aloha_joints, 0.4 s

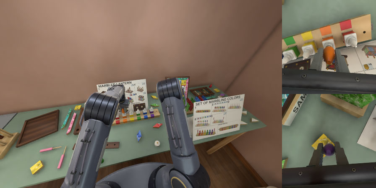R joints -18 53 -59 91 23 35 25, 518 -421 71, 12 -26 -96, -88 -47 2, 24. L joints -44 61 -42 74 20 62 167, 545 22 118, 0 -1 -100, 36 93 -1, 24. Torso joints 574. Base. Camera 56 -19 734, 72 -16 -67, -21 -98 0
[-0.775, 1.063, -0.734, 1.287, 0.346, 1.078, 2.914, 0.22, -0.311, 0.923, -1.034, 1.580, 0.401, 0.611, 0.433, 0.22, 0.574, 0.000, 0.000, 0.000]

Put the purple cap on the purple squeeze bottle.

[-0.790, 1.110, -0.781, 1.299, 0.419, 1.053, 2.881, 0.17, -0.312, 0.923, -1.034, 1.580, 0.401, 0.611, 0.433, 0.18, 0.574, 0.000, 0.000, 0.000]
